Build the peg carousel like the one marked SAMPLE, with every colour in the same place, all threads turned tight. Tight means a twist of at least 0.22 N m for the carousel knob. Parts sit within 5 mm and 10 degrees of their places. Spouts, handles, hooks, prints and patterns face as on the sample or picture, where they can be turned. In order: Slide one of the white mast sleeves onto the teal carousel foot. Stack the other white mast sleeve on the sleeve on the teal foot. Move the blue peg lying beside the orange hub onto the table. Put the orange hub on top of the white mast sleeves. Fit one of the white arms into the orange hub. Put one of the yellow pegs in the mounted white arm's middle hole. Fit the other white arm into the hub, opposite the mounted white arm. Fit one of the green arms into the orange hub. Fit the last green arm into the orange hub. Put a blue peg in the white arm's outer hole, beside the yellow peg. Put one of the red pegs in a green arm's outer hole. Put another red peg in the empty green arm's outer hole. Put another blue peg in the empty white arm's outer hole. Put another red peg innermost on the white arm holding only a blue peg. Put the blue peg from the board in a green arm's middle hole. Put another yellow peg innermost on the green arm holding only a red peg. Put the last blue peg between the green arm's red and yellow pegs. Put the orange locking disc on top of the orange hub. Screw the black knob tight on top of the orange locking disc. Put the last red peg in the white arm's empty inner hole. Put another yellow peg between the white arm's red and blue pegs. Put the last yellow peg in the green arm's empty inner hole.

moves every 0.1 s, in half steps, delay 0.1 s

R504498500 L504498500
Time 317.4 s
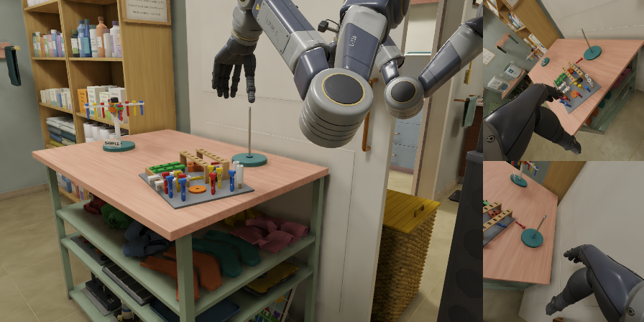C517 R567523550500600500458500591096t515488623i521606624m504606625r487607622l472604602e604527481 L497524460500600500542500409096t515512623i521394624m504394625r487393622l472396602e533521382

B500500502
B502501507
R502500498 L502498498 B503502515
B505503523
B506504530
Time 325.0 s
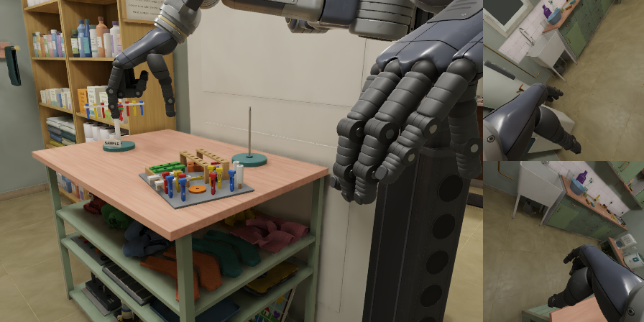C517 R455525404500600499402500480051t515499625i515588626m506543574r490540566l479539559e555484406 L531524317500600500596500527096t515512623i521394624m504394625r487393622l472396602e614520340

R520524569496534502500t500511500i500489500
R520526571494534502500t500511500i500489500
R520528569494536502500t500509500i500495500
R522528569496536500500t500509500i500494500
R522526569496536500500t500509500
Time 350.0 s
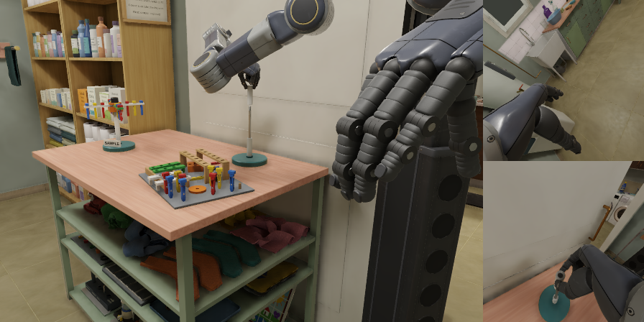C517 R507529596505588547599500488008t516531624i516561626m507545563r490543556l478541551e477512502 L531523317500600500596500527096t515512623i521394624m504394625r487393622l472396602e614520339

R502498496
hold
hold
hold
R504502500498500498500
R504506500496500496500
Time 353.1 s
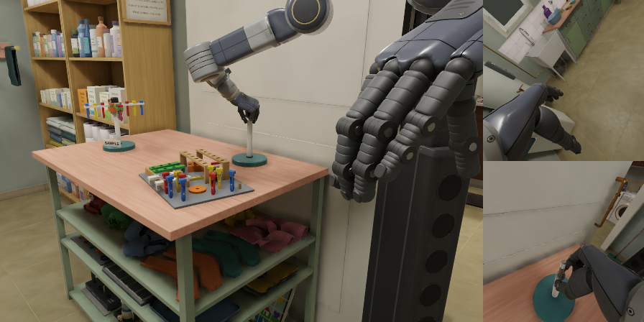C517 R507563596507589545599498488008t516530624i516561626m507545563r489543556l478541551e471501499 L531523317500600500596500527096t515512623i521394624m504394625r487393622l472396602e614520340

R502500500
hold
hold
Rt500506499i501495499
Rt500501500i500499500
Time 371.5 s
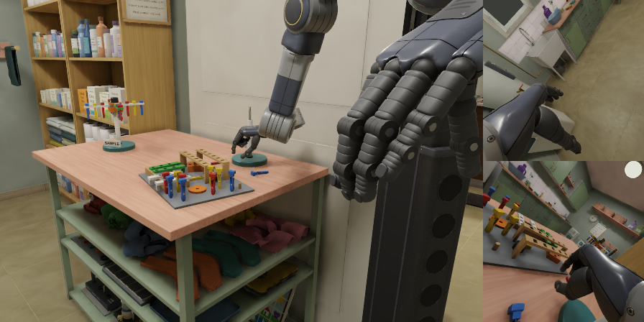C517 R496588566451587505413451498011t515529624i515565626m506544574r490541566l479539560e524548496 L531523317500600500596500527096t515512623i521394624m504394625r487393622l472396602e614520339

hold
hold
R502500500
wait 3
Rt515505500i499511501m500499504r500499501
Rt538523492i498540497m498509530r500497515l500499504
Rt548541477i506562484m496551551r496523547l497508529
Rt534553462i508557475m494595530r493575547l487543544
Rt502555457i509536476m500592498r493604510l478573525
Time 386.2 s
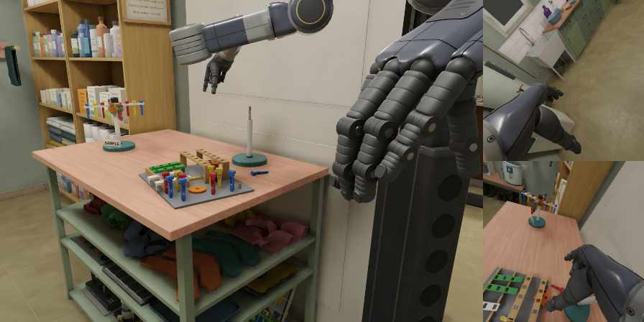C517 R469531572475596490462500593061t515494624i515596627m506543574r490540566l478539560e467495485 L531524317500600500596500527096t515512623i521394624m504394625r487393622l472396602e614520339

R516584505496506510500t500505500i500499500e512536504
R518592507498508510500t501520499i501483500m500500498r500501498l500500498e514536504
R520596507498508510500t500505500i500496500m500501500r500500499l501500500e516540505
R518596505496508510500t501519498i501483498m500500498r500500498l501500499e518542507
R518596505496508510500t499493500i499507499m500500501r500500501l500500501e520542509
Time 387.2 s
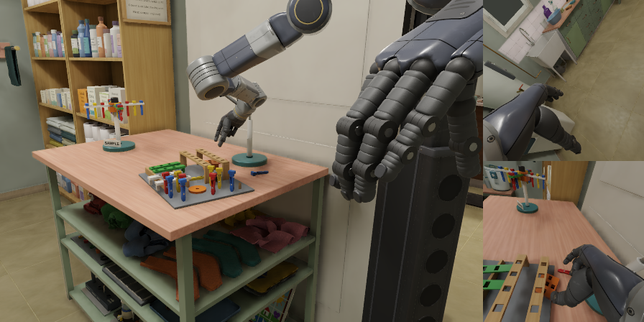C517 R477583575455589489476500597043t515507624i515587625m506544574r490540566l479539560e478519491 L531523317500600500596500527096t515512623i521394624m504394625r487393622l472396602e614520339

R510556504498504506500
R508534502498504504500
R506516502500502502500
R502504500
hold
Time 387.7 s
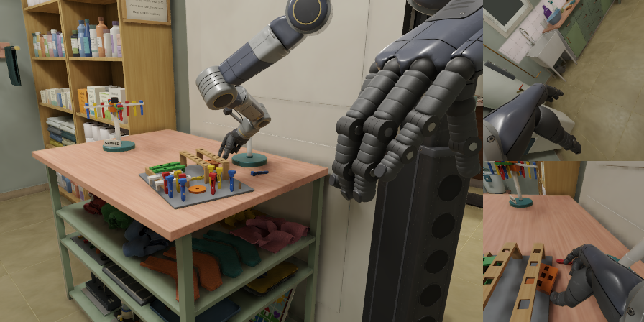C517 R479594576451586489479500598043t515507624i515587625m506544574r490540566l479539560e482523493 L531523317500600500596500527096t515512623i521394624m504394625r487393622l472396602e614521339

hold
R490506494
R480512489
R476516487
R478516487
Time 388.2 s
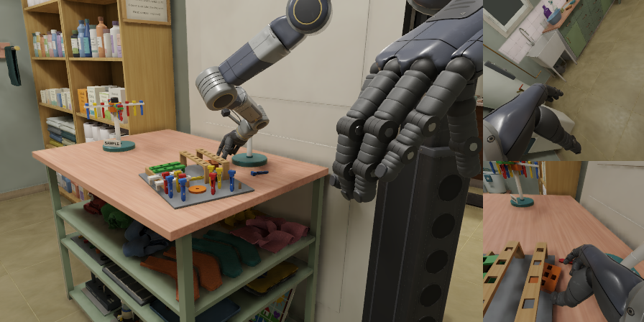C517 R477596575451587490479500598043t515507624i515587625m506544574r490540566l479539560e481523491 L531523317500600500596500527096t515512623i521394624m504394625r487393622l472396602e614521339

R486510492
R496502498
R502498500500502500500
hold
hold
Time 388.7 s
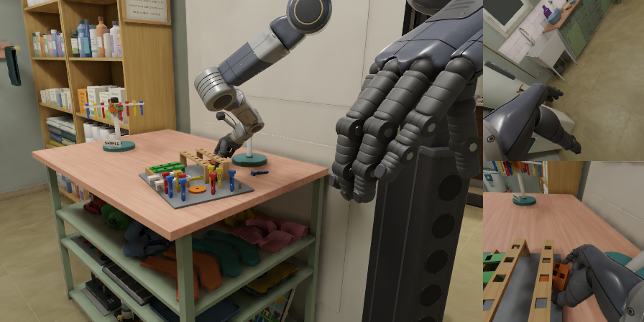C517 R473598573451587490480500598043t515507624i515587625m506544574r490540566l479539560e481523488 L531524317500600500596500527096t515512623i521394624m504394625r487393622l472396602e614521339

Rt500505500i500495500
Rt500506500i500494500
Ri500494500
Rt500504500i500495500
Rt500501500i500498500
Rt501506500i501493500m500500499r500500499l500500499
Rt501512499i501488499m500500497r500500497l501500497
Rt501514499i502486499
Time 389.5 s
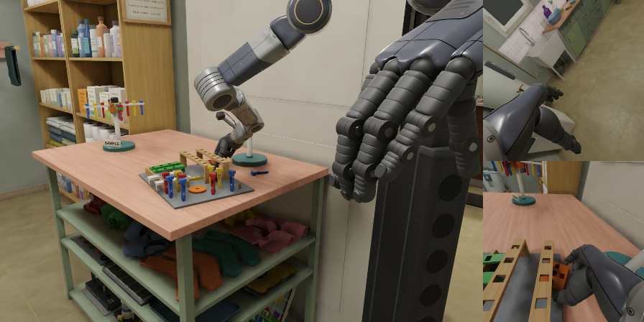C517 R473598573451587490480500598035t515512624i515580625m506544574r490540566l479539559e481523488 L531524317500600500596500527096t515512623i521394624m504394625r487393622l472396602e614521339

R504500502t501516498i502485498m500500497r500500497l501501497
R512496508i501485498m500500497r500500497e500496512
R522494513m500500497r500500497l500500498
R535496521m500500497r500500497l500500498
R541492525
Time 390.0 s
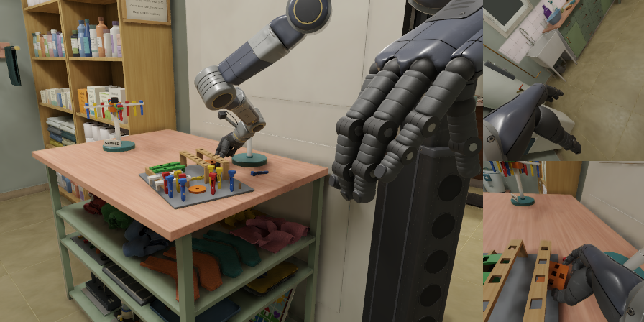C517 R476597575451587490480500598034t515513624i515579625m506544568r490540561l479540555e482523492 L531524317500600500596500527096t515512623i521394624m504394625r487393622l472396602e614520339

R533462521m500500497r500501497l500501498
R518432513e484478511
R508414506m500500497l500501498e474466505
R502410500m500501498r500501498e474464501
R500408500e476464499
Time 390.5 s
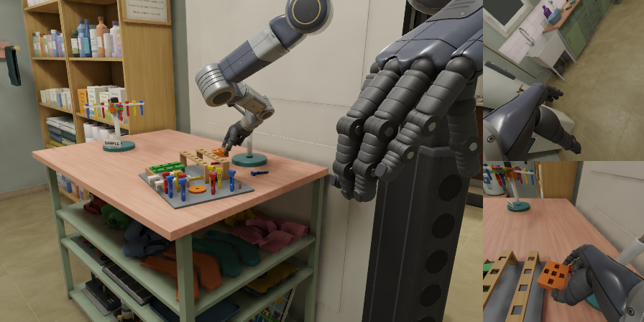C517 R482582578451587490480500598034t515513624i515579625m506544564r490541557l478541552e478518494 L531524317500600500596500527096t515512623i521394624m504394625r487393622l472396602e614520339

R502406500e478464503
R506406504500498500500m500501499r499502499l500501499e482466511
R510408508500496500500e487466520
R523410517498492500500
R533412525498488502500
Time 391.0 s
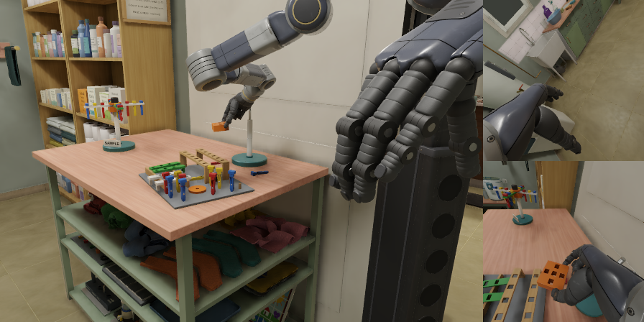C517 R483557579452587489478500598034t515513624i515579625m506545563r490543555l478542551e474508499 L531524317500600500596500527096t515512623i521394624m504394625r487393622l472396602e614520339

R547418536500484502500
R555428544500480500500e533472599
R566446554500476500500e550470610
R574464560500472502500e568478610
R574486558500472502500e579486599
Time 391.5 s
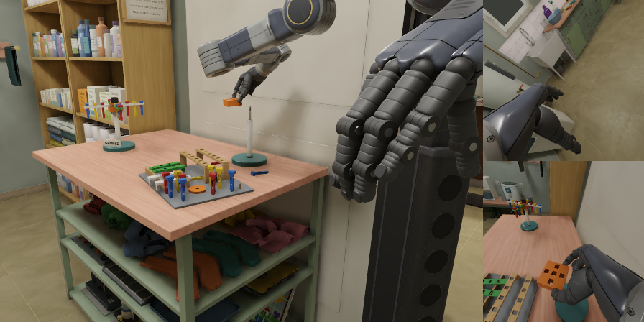C517 R496539589454587481463500593034t515513624i515579625m506546563r490543555l478542550e482503519 L531524317500600500596500527096t515512623i521394624m504394625r487393622l472396602e614521339

R568504550500476500500
R545516533500486500500
R523520515500494502500
R506514504
R500504498502500500500
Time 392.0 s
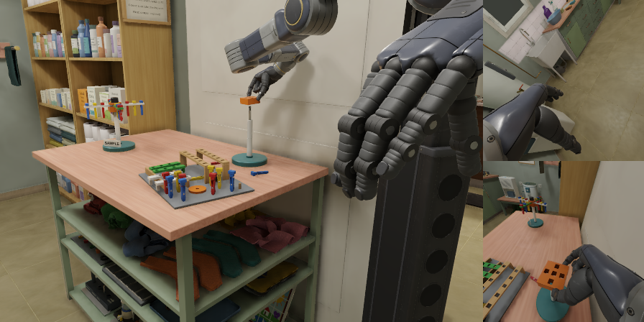C517 R511541600458586472446501584034t515513624i515579625m506546563r490543555l478542550e499502537 L532523318500600500596500527096t515512623i521394624m504394625r487393622l472396602e614521339

R500500498
hold
hold
R502500498498500502500
R502500498496500506500t500515498i502485498
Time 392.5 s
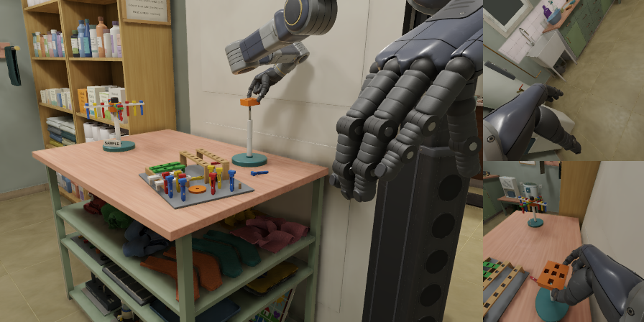C517 R510541600458586473446500584034t515513624i515579625m506546563r490543555l478542550e499502537 L531523317500600500596500527096t515512623i521394624m504394625r487393622l472396602e614521339

R504502498496500508500
R504502498496500508500
R502506498
R502510498
R502518498
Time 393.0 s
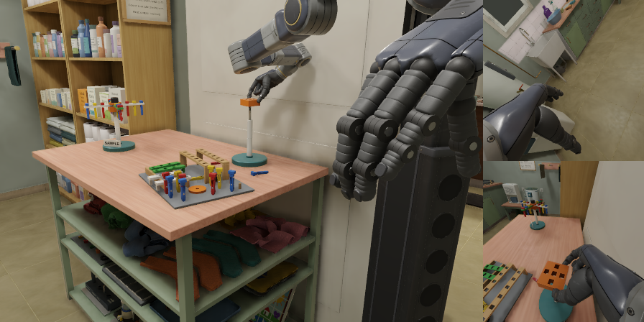C517 R510542599453583470446500584034t514513624i515579625m506546563r490543555l478542550e501503538 L531523317500600500596500527096t515512623i521394624m504394625r487393622l472396602e614521339

R500526500
R502542500
R502556498e508520496
R502548498
R502532498
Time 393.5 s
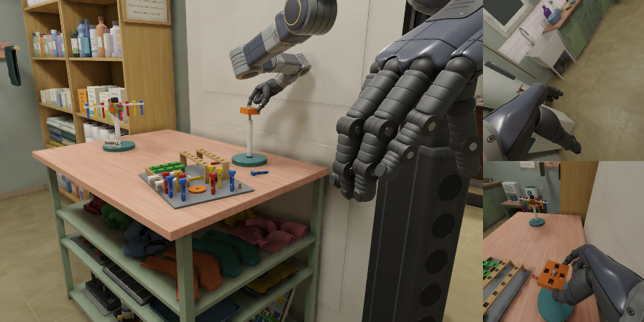C517 R510553599453583470446500584034t514513624i515579625m506546563r490543555l478542550e502507537 L531523317500600500596500527096t515512623i521394624m504394625r487393622l472396602e614521339

R502514498
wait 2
Rt501507499i501492499
Rt500499500i500499500
Rt500498500i500501500
Rt500497500i500502500
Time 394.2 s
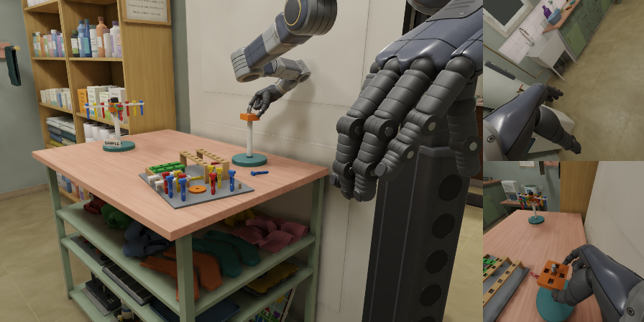C517 R511556599453583471446500584037t515512624i515581625m506546563r490543555l478542550e503508537 L531523317500600500596500527096t515512623i521394624m504394625r487393622l472396602e614521339

Rt500497500i500503500
Rt500496500i500505500m500499503r500499502l500499501
Ri500504500m500499506r501496504l501497503
Ri500502500r500499505l500498504
R504494502m500500506r500499503l501499506
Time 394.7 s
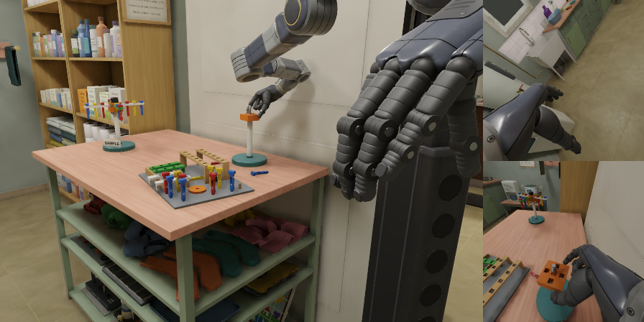C517 R511556599453583471446500584043t515507624i515586625m506544567r490540558l478540553e503508537 L531523317500600500596500527096t515512623i521394624m504394625r487393622l472396602e614521339

R508486506m500499505r500501505
R512474506t500501500m500499505l501500504
R512458506l500500502
R510456506r500500502
R506466502
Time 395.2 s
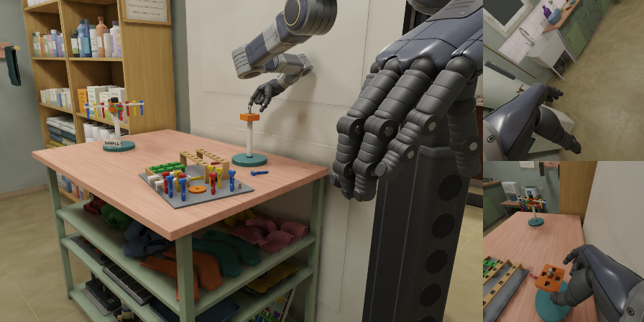C517 R513548601453583471446499584042t515508624i515586625m506543574r490541564l478540559e504505539 L531523317500600500596500527096t515512623i521394624m504394625r487393622l472396602e614521339

R502478500r500499501
Rr500499501
Rl501500501
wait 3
R502498498
hold
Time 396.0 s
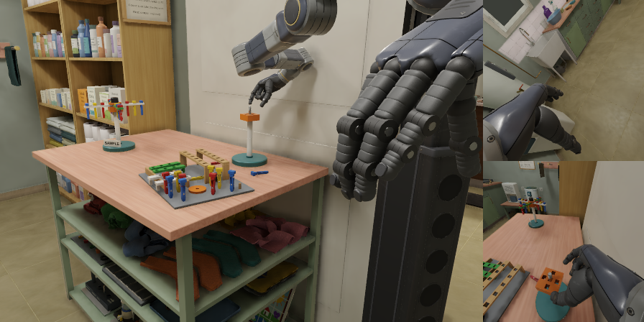C517 R513545601453583471446500584042t515508624i515586625m506543574r490540566l479540560e504504539 L531523317500600500596500527096t515512623i521394624m504394625r487393622l472396602e614521339

R500498498
hold
hold
hold
R490500488502500498500t500508500i500491500
R477498475504500494500t500512500i500488500e463502473
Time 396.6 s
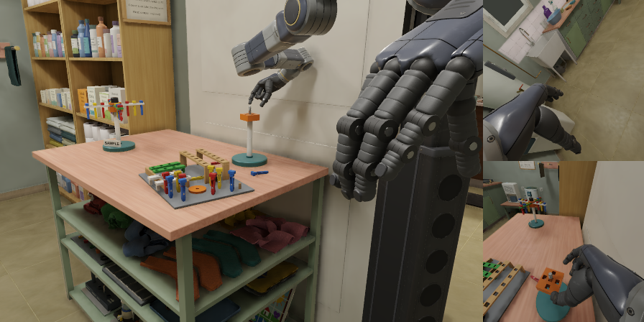C517 R512545600454584471446499584039t515510624i515584625m506543574r490540566l479540560e502504538 L532523317500600500596500527096t515512623i521394624m504394625r487393622l472396602e614521339

R457498457508500488500t500511500i500488500e438506450
R438496442511500484500t500509500i500495500
R426496430513498480500t500501500i500495500
R420496427515498477500t501502500i500496500
R420498427513498478500t501499500i500499500e436522376
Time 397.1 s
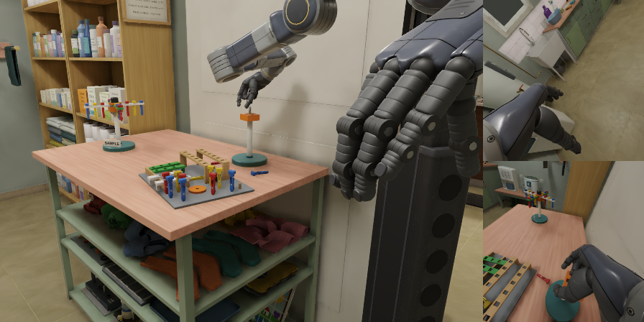C517 R495545585468593481446499584022t515521624i515571625m506543574r490540566l479540560e482509516 L531523317500600500596500527096t515512623i521394624m504394625r487393622l472396602e614521339

R422504427513498480500t500505499i500495499m500500499r500500499l500500499e450518370
R422512427513498480500t500503500i500499500m500501500r499500500l500499500e470524363
R422520427513498480500t500503500i500496500m500501500e487528358
R424528428513498480500t501507499i501492499m500500498r500500498l500500498e506528362
R424534428513498480500t500500501i500501500m500500501r501500500l500501500e522526369
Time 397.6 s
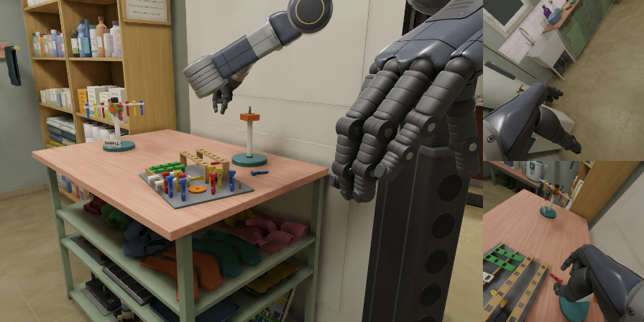C517 R474550566488599493445499583014t516526624i516566625m506544573r490540565l479539559e475516478 L531524317500600500596500527096t515512623i521394624m504394625r487393622l472396602e614521339

R426542432513498480500t499498500r500500501l500500501e534524381
R430550434513498482500l500500501e541520397
R432556438511498482500
R434560440511498482500
R436564442511498484500
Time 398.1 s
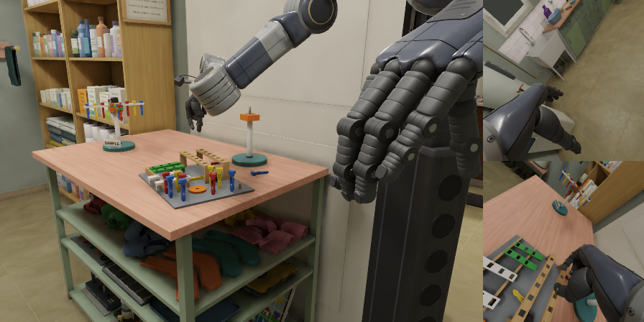C517 R455564548507600505444500583018t515524624i515569625m506544575r490540566l478539560e486521452 L531524317500600500596500527096t515512623i521394624m504394625r487393622l472396602e614521339

R438568444511498484500
R438568444511500484500
R438566444511500484500
R442562448512500486500
R448556454510500488500e504508506
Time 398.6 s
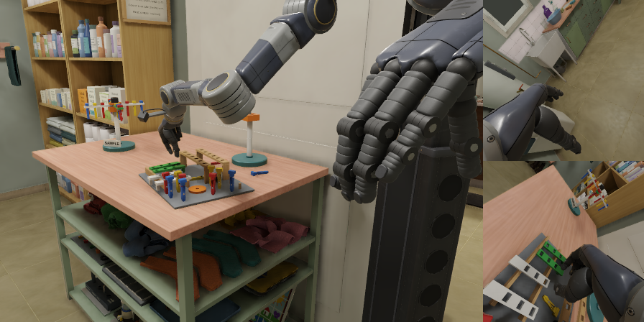C517 R438582533522596516443500582018t515524624i515569625m506544575r490540566l478539560e492524445 L531524317500600500596500527096t515512623i521394624m504394625r487393622l472396602e614521339

R463542467506500490500e498504510
R477526481504500494500e498504510
R492512492
R500502498500500500500
hold
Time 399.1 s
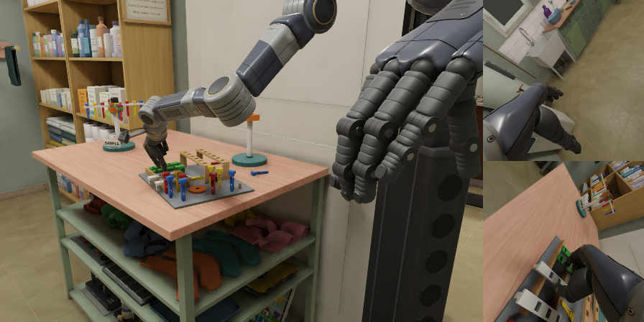C517 R432589528528594520442500582018t515524624i515569625m506544575r490540566l478539560e492525447 L531524317500600500596500527096t515512623i521394624m504394625r487393622l472396602e614521340

hold
hold
hold
R502500504
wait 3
R502512502
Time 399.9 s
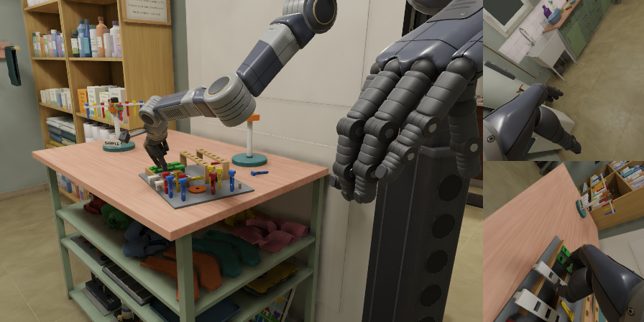C517 R432589528528594520442500582018t515524624i515569625m506544575r490540566l478539560e492525447 L531524317500600500596500527096t515512623i521394624m504394625r487393622l472396602e614521340

R502526502
R502532502
R502530500500500498500
R502518500
hold
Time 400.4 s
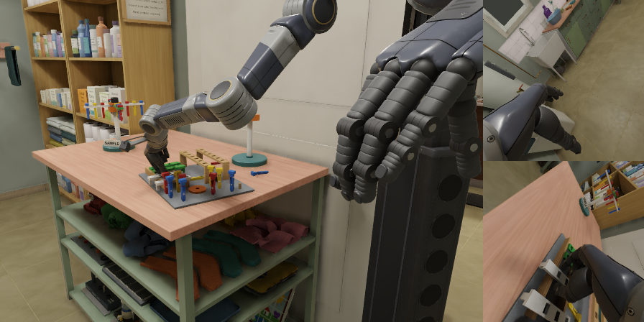C517 R432596528529594520442501582018t515524624i515569625m506544575r490540566l478539560e493528450 L531524317500600500596500527096t515512623i521394624m504394625r487393622l472396602e614521340

hold
hold
Rt500508500i500492500
Rt501502500i500498500m500500499
Rt501507499i501493498m500500498r500501498l501500499
Rt500503500i500495500m500499500r500501500l501500500
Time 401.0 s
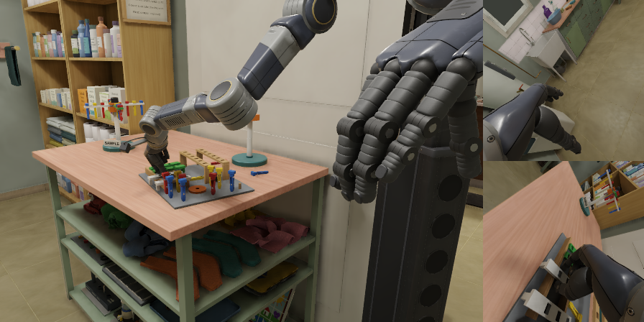C517 R432596528529594520442500582012t515528624i516565625m506544574r490540566l478539560e493528450 L531524317500600500596500527096t515512623i521394624m504394625r487393622l472396602e614521340

Ri500498501
Ri500499500
Rt501507498i501494497m500500497r500500497l500500498
Rt502512496i502489495
R502492502t501511496m500500497r500500497l501500497
